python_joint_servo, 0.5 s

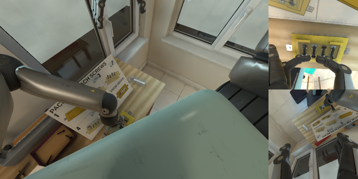R joints 157 23 -125 101 -78 57 65, 459 -154 533, 1 0 -100, 0 100 0, 126, tips 0 -75 145, 23 74 147, 0 74 147, -23 74 147. L joints 88 -1 -123 123 -61 -19 -31, 259 4 42, -2 0 -100, 49 -87 0, 11, tips 0 15 129, 23 -100 131, 0 -14 131, -23 -96 135. Torso joints 850. Camera 114 -30 708, 44 -21 -87, -44 -90 0
right.servo_j([2.739, 0.395, -2.190, 1.764, -1.362, 0.999, 1.133])
right.gripper.move(0.126)
right.move_thumb(0.000, -0.075, 0.145)
right.move_index(0.023, 0.074, 0.147)
right.move_middle(0.000, 0.074, 0.147)
right.move_ring(-0.023, 0.074, 0.147)
left.servo_j([1.533, -0.020, -2.154, 2.140, -1.072, -0.326, -0.545])
left.gripper.move(0.011)
left.move_thumb(0.000, 0.015, 0.129)
left.move_index(0.023, -0.100, 0.131)
left.move_middle(0.000, -0.014, 0.131)
left.move_ring(-0.023, -0.096, 0.135)
torso.move(0.850)

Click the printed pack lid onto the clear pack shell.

right.servo_j([2.741, 0.393, -2.192, 1.760, -1.364, 1.002, 1.128])
left.servo_j([1.682, 0.013, -2.030, 2.261, -1.152, -0.191, -0.441])
left.gripper.move(0.012)
left.move_thumb(0.000, 0.016, 0.129)
left.move_index(0.023, -0.101, 0.130)
left.move_middle(0.000, -0.014, 0.130)
left.move_ring(-0.023, -0.102, 0.130)
torso.move(0.849)
